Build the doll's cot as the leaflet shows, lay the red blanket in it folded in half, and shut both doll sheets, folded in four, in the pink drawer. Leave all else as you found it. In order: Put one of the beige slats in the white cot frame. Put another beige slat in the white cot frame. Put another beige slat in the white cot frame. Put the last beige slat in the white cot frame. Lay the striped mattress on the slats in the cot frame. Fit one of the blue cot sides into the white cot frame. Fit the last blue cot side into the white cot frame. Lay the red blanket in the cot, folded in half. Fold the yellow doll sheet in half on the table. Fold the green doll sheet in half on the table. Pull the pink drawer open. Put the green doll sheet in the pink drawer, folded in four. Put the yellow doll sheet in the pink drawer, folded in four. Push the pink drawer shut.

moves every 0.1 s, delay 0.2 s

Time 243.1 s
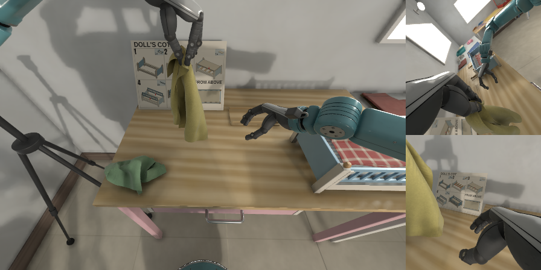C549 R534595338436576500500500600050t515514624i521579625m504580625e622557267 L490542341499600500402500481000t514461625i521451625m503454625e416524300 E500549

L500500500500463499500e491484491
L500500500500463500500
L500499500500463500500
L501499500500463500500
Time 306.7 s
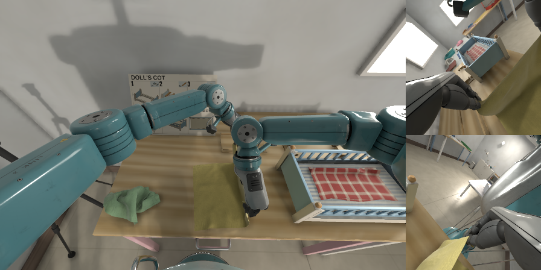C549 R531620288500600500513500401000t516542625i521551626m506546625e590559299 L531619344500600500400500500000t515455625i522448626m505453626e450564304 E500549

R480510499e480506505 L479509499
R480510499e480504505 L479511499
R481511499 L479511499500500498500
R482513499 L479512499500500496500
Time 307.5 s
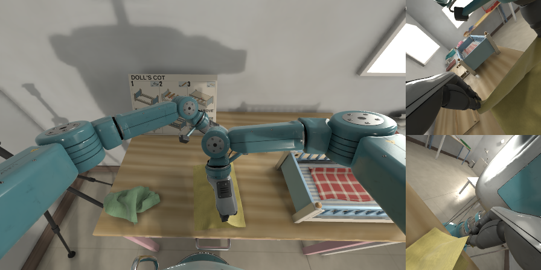C549 R514629288500600500513500401000t516542625i521551626m506546625e574565302 L512628343505600500400505500000t515455625i522448626m505453626e431571302 E500549

R484515499 L481517499500500493500
R485516499 L482517499500500493500
R487517499 L483518499500500493500
R488517498 L485518499500500493500
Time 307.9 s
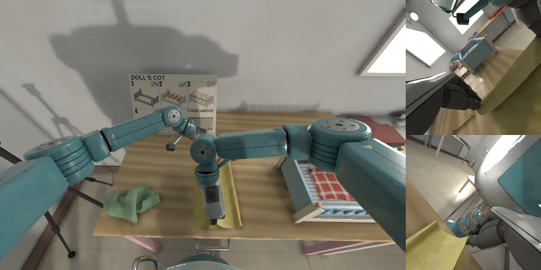C549 R507636287500600499513499401000t516542625i521551626m506546625e566569302 L505635342516599500401516500000t515455625i522449626m505453626e423578297 E500549

R490515499 L487517499500501494500
R492514499 L489515500501501494500
R493514499 L491514500501501493500
R493514499e490504498 L492515499501502493500
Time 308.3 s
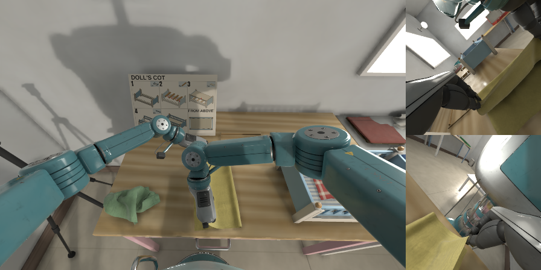C549 R502643287500600499513499401000t516542625i521551626m506546625e560574301 L499642342526597499403526501000t515455625i522449626m505453626e420585292 E500549

R494514499 L493515499501502494500
R495514500 L493516499500501494500
R495514499 L493516499500501493500
R495515499 L493516500501502493500
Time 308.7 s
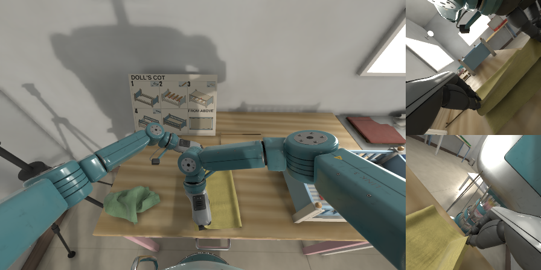C549 R499649287500600500513500401000t516542625i521551626m506546625e556576299 L496648342535594500406535503000t515455625i522449626m505453626e421589289 E500549

R495515499 L493516500501502494500
R495514499 L494514499500501494500
R497508499 L496509499
hold
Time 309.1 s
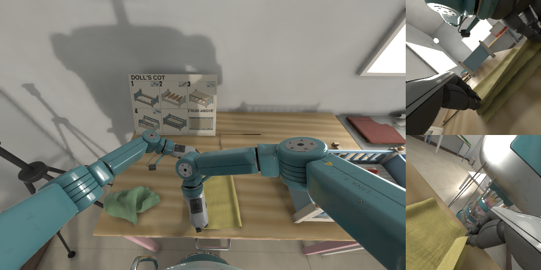C549 R497655286500600500513500401000t516542625i521551626m506546625e553579297 L493655342544590500410544505000t515455625i522449626m505453626e427593288 E500549

R500500500
hold
hold
R503490501 L503490501500499504500e486496501
R505480501 L507480502500499508500
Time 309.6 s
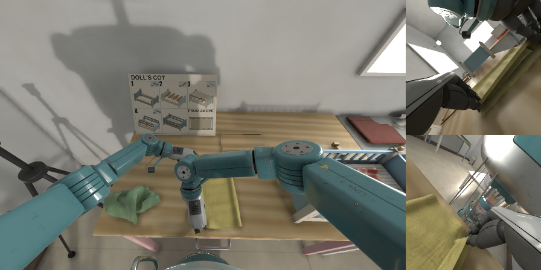C549 R496657286500600500513500401000t516542625i521551626m506546625e551581296 L492657341547588499412547505000t515455625i522449626m505453626e429593288 E500549

R506475501 L509474501500498509500
R506476500 L509475500499498509500
R507477501 L509476501499498509500
R509478501e512486507 L511477501499498509500
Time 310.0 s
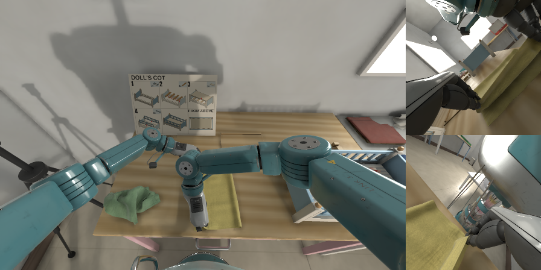C549 R498650286500600500513500401000t516542625i521551626m506546625e555578298 L494651342538592500408538504000t515455625i522449626m505453626e422590289 E500549

R511477501 L513476501500498509500
R514477501 L516476501500499509500
R517477501 L519477501499500508500
R520477502 L523477501499500508500e514478517
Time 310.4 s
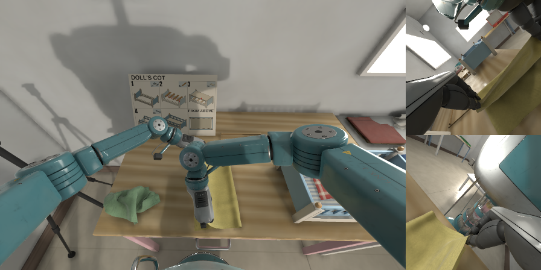C549 R501641287500600500513500401000t516542625i521551626m506546625e560572301 L498641342525597500403525501000t515455625i522448626m505453626e418583293 E500549

R522478502 L525478502500500508500
R522478502 L525478502500500509500
R524480501 L525479501500500509500
R525482501e524485499 L527480501500500508500
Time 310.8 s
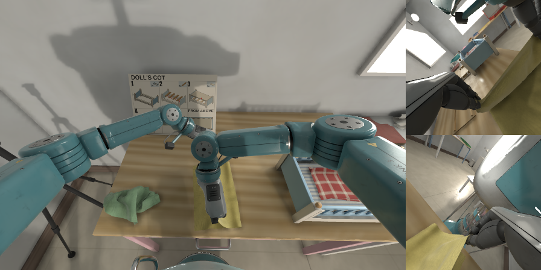C549 R509631287500600500513500401000t516542625i521551626m506546625e570567302 L507631342514599500401514501000t515455625i522448626m505452626e424574299 E500549

R526484501 L528484501500500506500
R527487502 L528486501500500504500
R529490502 L529489501
R530492501 L531492502501500501500
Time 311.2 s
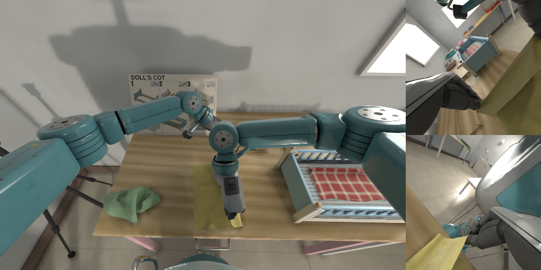C549 R520623288500600500513500401000t516542625i521551626m506546625e581561302 L517623343502600500400502501000t515455625i522448626m505452626e436567304 E500549

R530495501 L531495502
R529498501 L530497501
R523502501 L523501501
R517505501 L517505501
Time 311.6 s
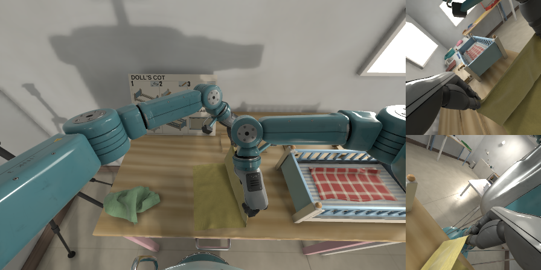C549 R531619288499600500513500401000t516542625i521551626m506546625e592558298 L528620343500600500400500501000t515455625i522448626m505452626e449564304 E500549

R513508501 L513508501
R511509500 L511509501
R507507500e503499498 L507507500
L502503500500500500500
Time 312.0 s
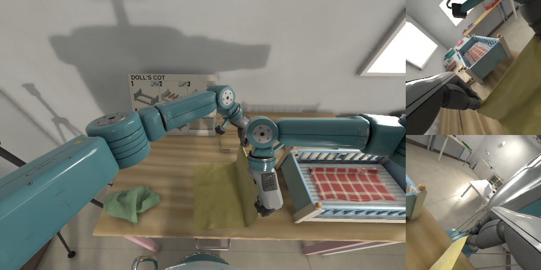C549 R540621289500600500513500401000t516542625i521551626m506546625e599558294 L538621344500600500400500501000t515455625i522448626m505452626e460564302 E500549

hold
hold
hold
hold
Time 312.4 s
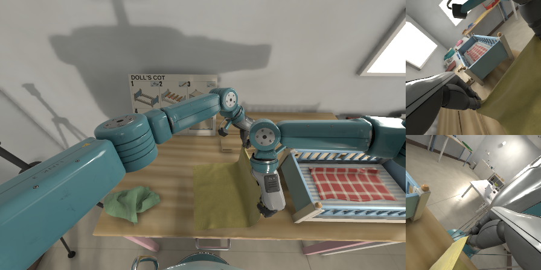C549 R542623289500600500513500401000t516542625i521551626m506546625e600558293 L540623344500600500400500501000t515455625i522448626m505452626e463564301 E500549

L500500500
hold
hold
hold
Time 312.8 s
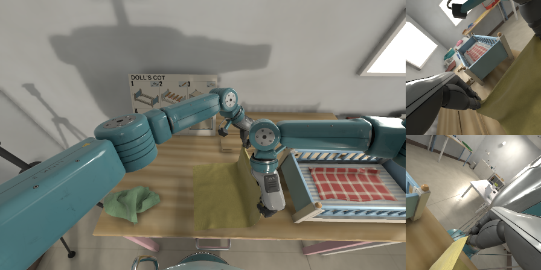C549 R542623289500600500513500401000t516542625i521551626m506546625e600558293 L540623344500600500400500501000t515455625i522448626m505452626e463564301 E500549

R491502499 L491502500
R482505499 L482505499e476503507
R477506499 L476506499
R477506499 L476506499
R478506499 L478506499
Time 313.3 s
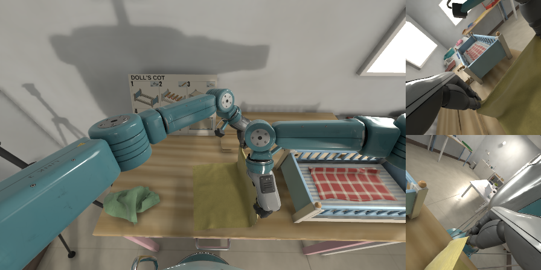C549 R539623289500600500513500401000t516542625i521551626m506546625e596559295 L537623344500600500400500501000t515455625i522448626m505452626e458565302 E500549

R479506499 L478507499
R479507498 L478507499
R478508498 L478508499
R479509499 L479509499500500498500
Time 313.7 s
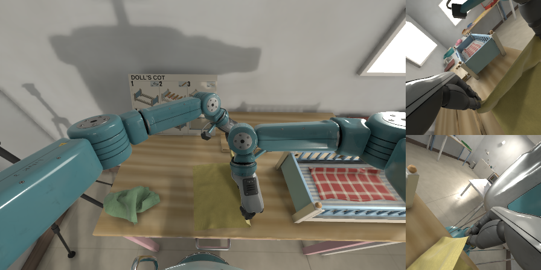C549 R529626288500600500513500401000t516542625i521551626m506546625e588562298 L527626343500600500400500501000t515455625i522448626m505452626e447567303 E500549

R480510499e480505505 L479510499500500495500
R481511498 L479511499500500494500
R481512499 L479513499500500493500
R481513499 L479514499500500493500
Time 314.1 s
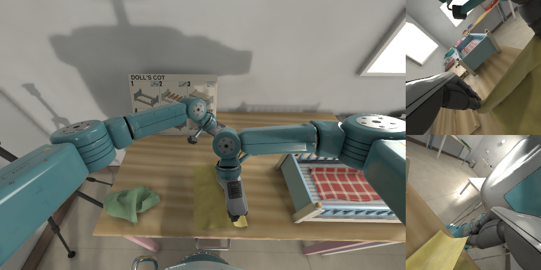C549 R520630288500600500513500401000t516542625i521551626m506546625e580565301 L518630343504600500400504500000t515455625i522448626m505452626e437571302 E500549

R481513499 L479514499500500494500
R482514498 L480514499500500494500e483510491
R482514498 L480514499499500493500
R483515499 L481515500500500493500
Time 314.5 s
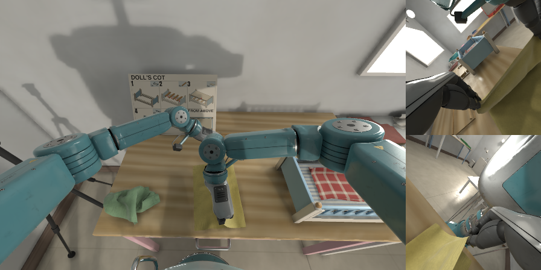C549 R512635287500600500513499401000t516542625i521551626m506546625e571569301 L509635342513599500401513500000t515455625i522448626m505452626e427577299 E500549

R484515499 L482516500500500494500
R487514499 L484515500500501494500
R489513499 L487514499500501493500
R490513499 L489513499501501493500
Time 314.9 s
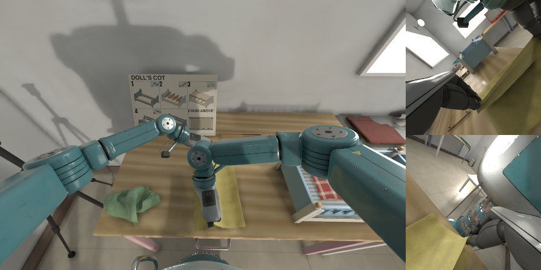C549 R506641287500600500513500401000t516542625i521551626m506546625e564573301 L503641342522598500402522501000t515455625i522448626m505452626e422583294 E500549

R491513499 L490514499501501493500
R491513499 L490514499501501494500
R492514499 L491514499500502494500
R492514499 L491514500500502493500
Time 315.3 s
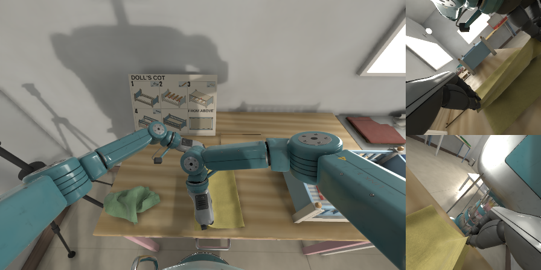C549 R501647287500600499513499401000t516542625i521551626m506546625e558577299 L497647342531595500405531502000t515455625i522448626m505452626e421588290 E500549

R493514499 L491515499501501493500
R493514499 L491515500501501494500
R493513499e489503497 L492514500500501494500
R495508500 L495509500500501496500
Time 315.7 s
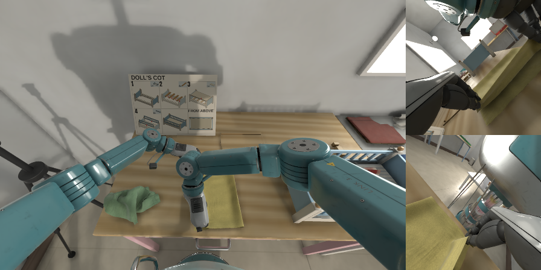C549 R497653286500600500513500401000t516542625i521551626m506546625e553580297 L494653342541591500409541504000t515455625i522448626m505452626e424592288 E500549

hold
hold
hold
hold
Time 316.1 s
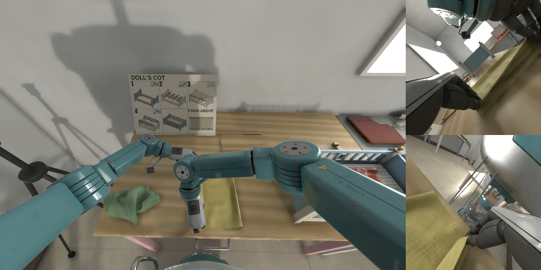C549 R495657286500600500513500401000t516542625i521551626m506546625e550581296 L491657341547588499412547506000t515455625i522448626m505452626e429593288 E500549

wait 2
Rt502526488i498482492m499494496 L499499500t505467483i496524488m501510493
Rt500510495i499498498m499505499 Lt502487493i499507496m499496499
R499500500t499489500i500511500m499518501 L499500500t501512500i500490500m500485500
R498500500t500483500i501516500m500524503 L499499500t501516500i499489499m501482500
